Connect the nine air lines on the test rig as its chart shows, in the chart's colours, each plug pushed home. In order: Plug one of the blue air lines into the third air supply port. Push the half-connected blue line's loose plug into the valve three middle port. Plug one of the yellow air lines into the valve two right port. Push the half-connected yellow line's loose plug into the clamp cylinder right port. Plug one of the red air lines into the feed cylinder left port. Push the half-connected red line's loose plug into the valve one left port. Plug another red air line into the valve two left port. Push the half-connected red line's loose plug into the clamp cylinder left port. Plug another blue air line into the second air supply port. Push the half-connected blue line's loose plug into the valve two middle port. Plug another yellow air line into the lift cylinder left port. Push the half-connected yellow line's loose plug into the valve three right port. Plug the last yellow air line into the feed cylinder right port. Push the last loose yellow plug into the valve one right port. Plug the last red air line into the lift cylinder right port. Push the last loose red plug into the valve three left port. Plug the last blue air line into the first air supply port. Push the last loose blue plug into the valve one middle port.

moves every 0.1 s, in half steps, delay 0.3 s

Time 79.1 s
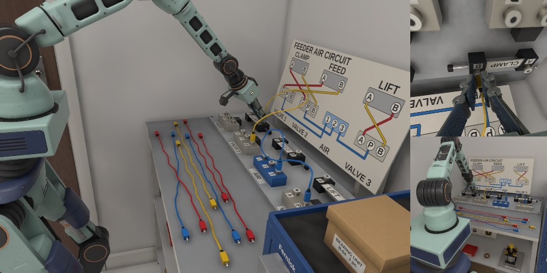C525 R555610525555577531449501586012e459498471

hold
hold
R498498500500500500510
R498498500500500500508
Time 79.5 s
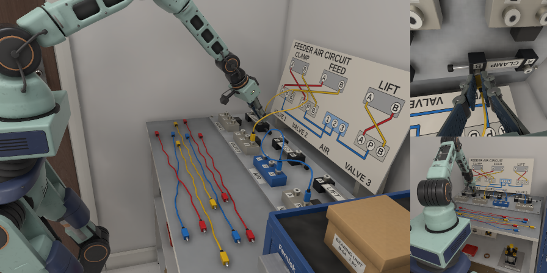C525 R555610525554578531449501586012e459498471

hold
hold
hold
hold
R485478492500498502500
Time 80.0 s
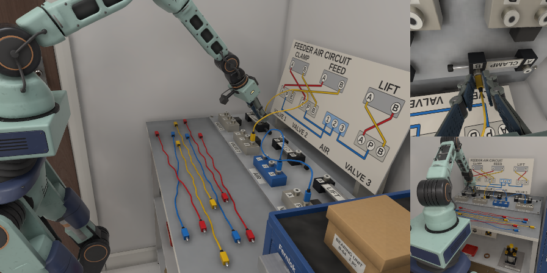C525 R555610525554578531449501586020e459498471

R470452482497498506500
R459422475495496509500
R451408472492492513500
R455398468487486521500
R462394461483482528500
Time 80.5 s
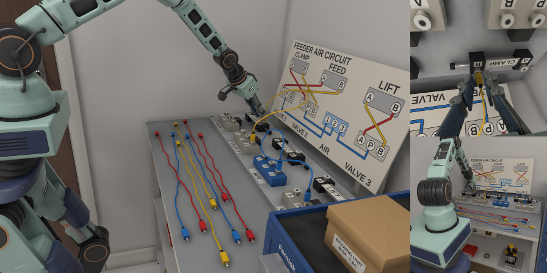C525 R552605523552580531448501586020e457492469

R470418434478476530500
R473448404477468527503
R480474381477466525500
R483492375477466523504
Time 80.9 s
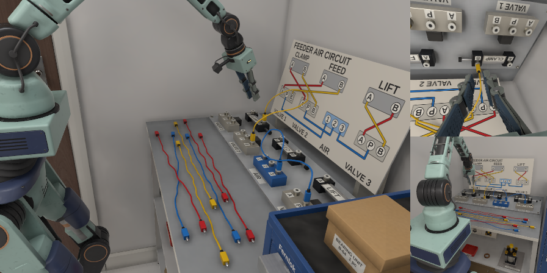C525 R542583515538589527441500581020e449476461

R485502375475464521500
R485506373473464521500
R485512375470466519500e518514488
R485520375466466518500
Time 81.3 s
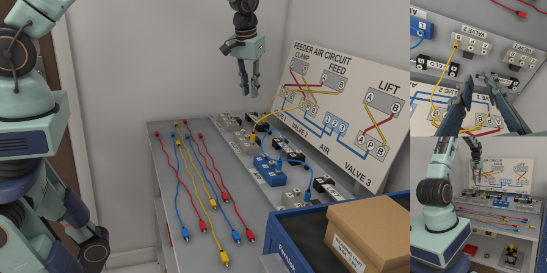C525 R537576492515597517423501564024e452473449

R484530381464466516500
R484538379462466514500
R484546385460468513500
R483552389458468511500
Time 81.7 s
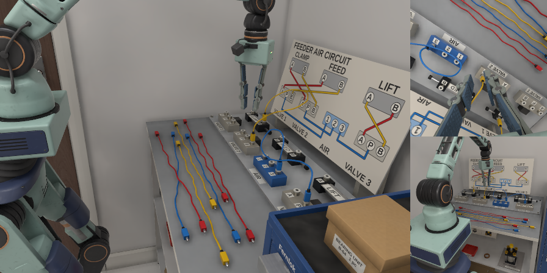C525 R533579465499600497409500541024e456475445

R484558395457470507500
R482562401455470503500
R481564403456470501500
R481566403456472499500
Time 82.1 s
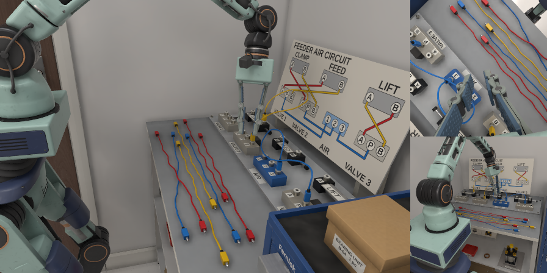C525 R530588439494595468402500518024e459480446

R483562405458472497500
R482560411460474495500
R484550428468478496500
R490534450478484495500
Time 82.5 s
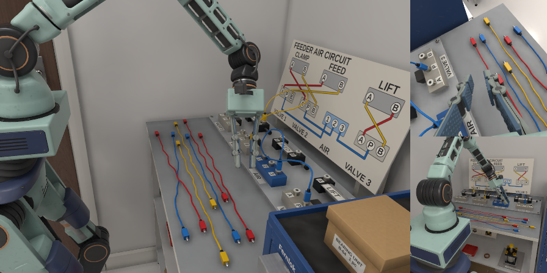C525 R526602418503579439400500496024e460486455

R495518473488492497500
R499506492
hold
hold
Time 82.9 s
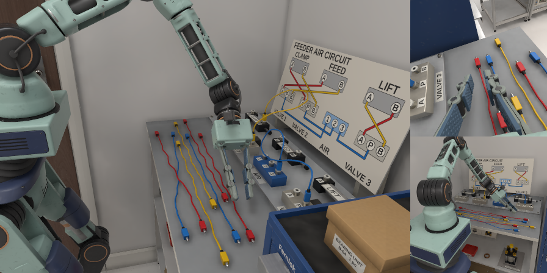C525 R523612403514564425402500481024e461497467

R505508474500498500500
R510518449500498500496
R514526433500498500500
R514528433500496500500
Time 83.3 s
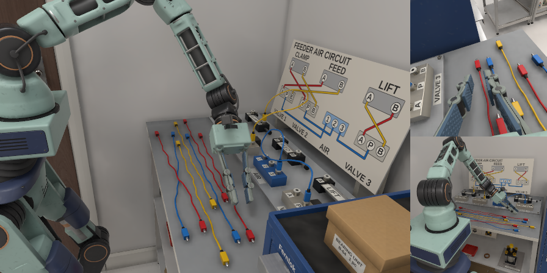C525 R523613401516562423402500479024e461499468

R510532447
R506534466
R504520484
R502506496
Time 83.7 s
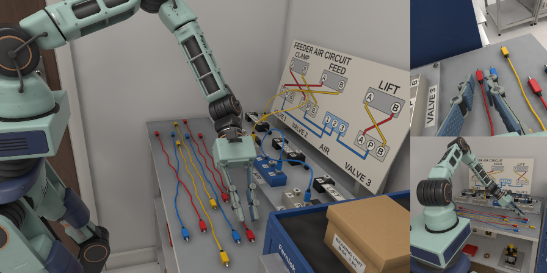C525 R525618388518561423403500477020e466504464

hold
R500500500500500500480
hold
hold
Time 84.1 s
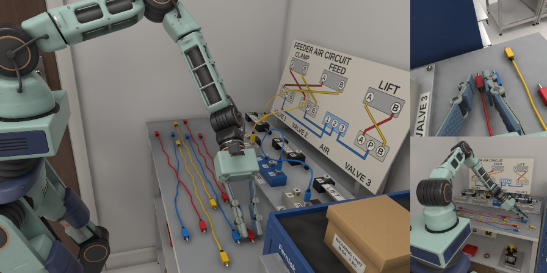C525 R526623383518561423403500477020e469509462

hold
hold
hold
hold
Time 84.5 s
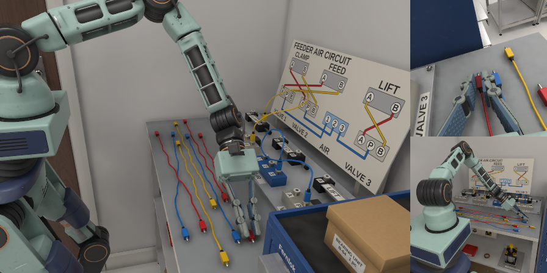C525 R526623383518561423403500477012e469509462

hold
R502470504502500500500
R505438511506504501500
R514422534520516502500
R525420559532528506500
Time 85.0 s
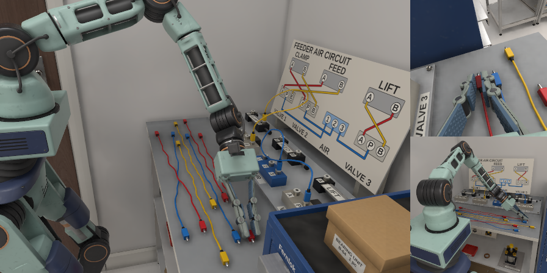C525 R526623383518561423403500477012e469509462

R533420575541534507500
R535424581548536504500
R535428581548536500500
R534432583547536498500
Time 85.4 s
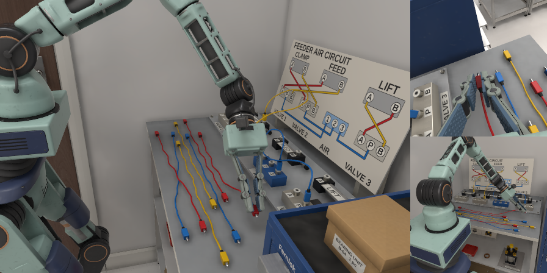C525 R529610389512569428401501484012e466492451

R534436587547538494500
R533442591546538489500
R533452595544538487500
R534460599542540485500
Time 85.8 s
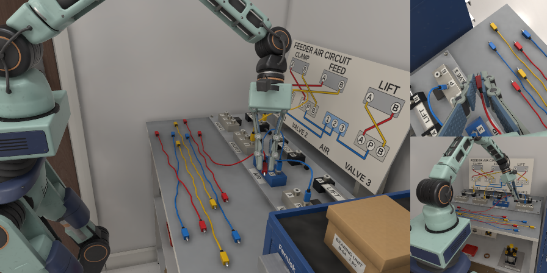C525 R537591408494591459401501515012e465484436

R536470603538542482500
R535478609535544478500
R536488617533544476500
R536494623529544473500
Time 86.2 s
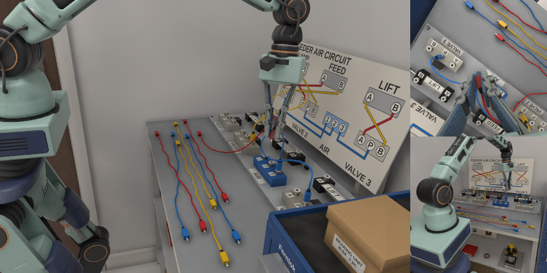C525 R544580429497600491410501543012e464482430

R539500628528546471500
R537506627524544471500
R536520619520542468500
R533536611518540468500
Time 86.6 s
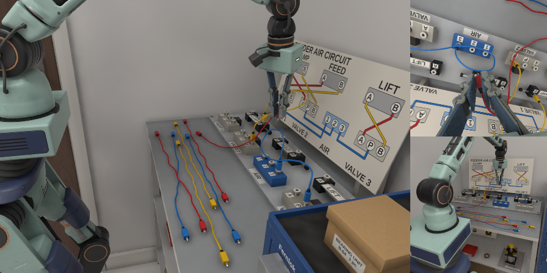C525 R552577454516598514429502570012e460478433

R528560586516532470500
R521578559512522471500
R514576534507514479500
R508560517504508486500
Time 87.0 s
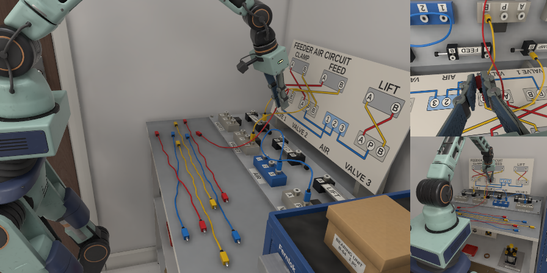C525 R560581479542589519455502589012e456477446

R503534508503502492500
R500512502
R500500498500500500500
hold
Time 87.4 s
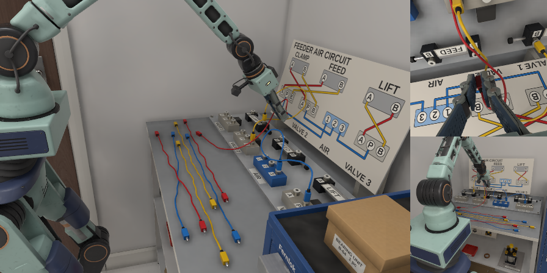C525 R564596489558579518466503594012e459484456

hold
R500518500
R500534500
R500542500
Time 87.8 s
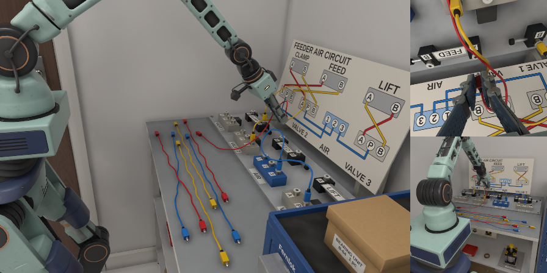C525 R564597489559579519466503594012e459485456

R500536500
R498530500
R500524500
R500522500
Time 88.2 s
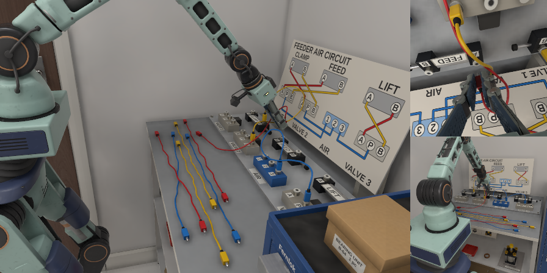C525 R564603489559579519466503594012e461488456

R500524500
R498532498
R500538498
R500536498
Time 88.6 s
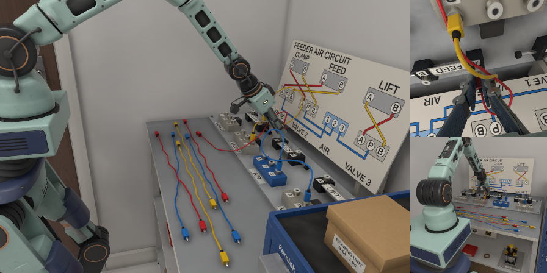C525 R564608489559578519466503594012e464492457

R500528500
R498512500
R498500500
R498498498
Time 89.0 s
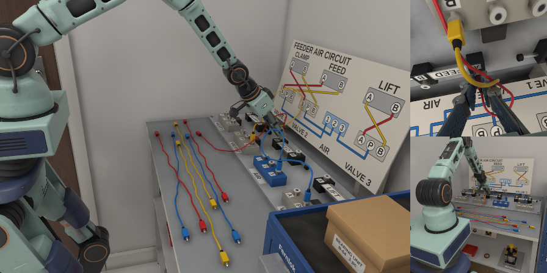C525 R564611489561577520466502594012e465493456

hold
R498498498
hold
R498498500500500500510
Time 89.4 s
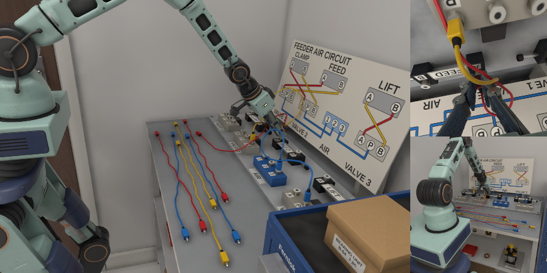C525 R564611489559578519466502594012e464493456

R498498500500500500508
hold
R500500500
hold
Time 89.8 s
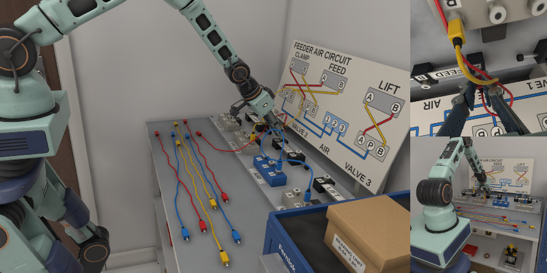C525 R564611489559578519466502594015e464493456

hold
R483474494498500504500
R463446490497500510500
R449418486496502516500
R446404481493502525500e439430509
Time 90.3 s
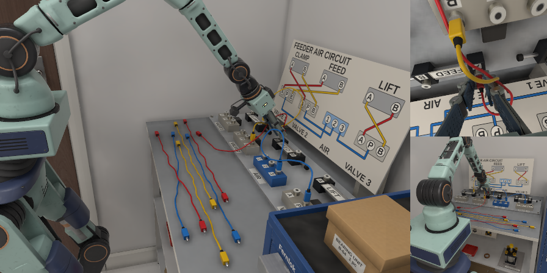C525 R564610488559579519466503594020e464493456

R447390488490504537500e442442515
R448390494489510545503
R447422504489524545503
R444454515491536543500
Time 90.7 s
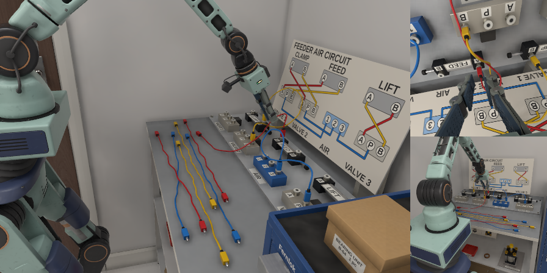C525 R553591485547587515467501594020e454479456

R443482523493544539500
R445496526496548536500
R449510524500548534500
R451518524504548537503
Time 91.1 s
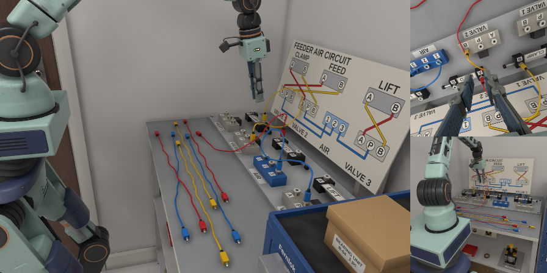C525 R541576487518598503487499599023e449476461

R453526519506546537500
R454534517510542537500
R458542517514540536500
R458550515518542536500
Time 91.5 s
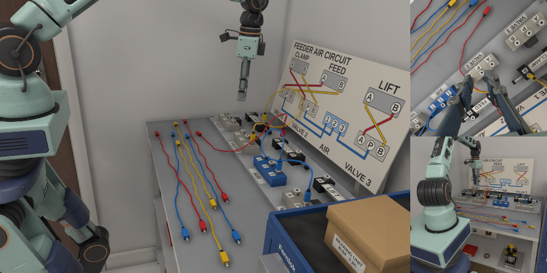C525 R529579493493600502524500597026e453484466

R458558513522540535500
R460560511524538533500
R461566509526538533500
R463566510529536530500
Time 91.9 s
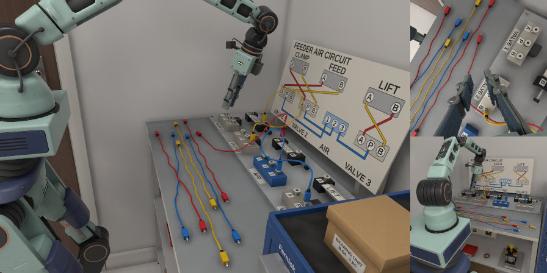C525 R520589496469593519553500585026e461492463

R461568509529536526500
R461566507529534524500
R469554504526528519500
R479538504519520512500
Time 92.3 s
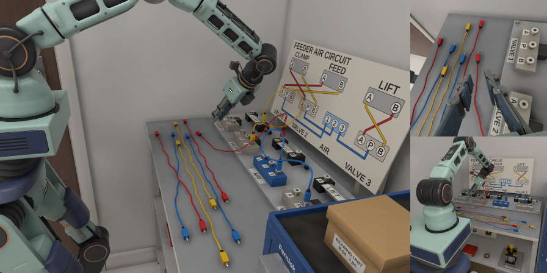C525 R511603499458578547575500567026e468499455

R488520503509512505500
hold
hold
hold
